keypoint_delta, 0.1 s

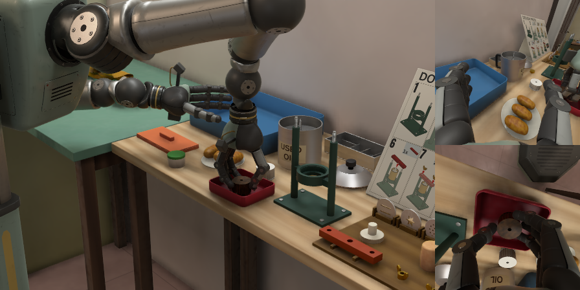R 44 702 1479, -1 100 2, -87 -2 49, 42, tips 0 -27 145, 23 18 144, 0 32 147, -23 23 146. L -2 609 1707, 97 13 -18, -19 1 -98, 126, tips 0 76 144, 23 -74 146, 0 -74 147, -23 -75 146. Base. Camera 1584, -1 38 92, 100 2 0

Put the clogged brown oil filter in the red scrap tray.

R500493500509501493489500505t500492500i500514502m500507500r500511501 L500500500t500500500i500500500m500501500r500501500 B500500500
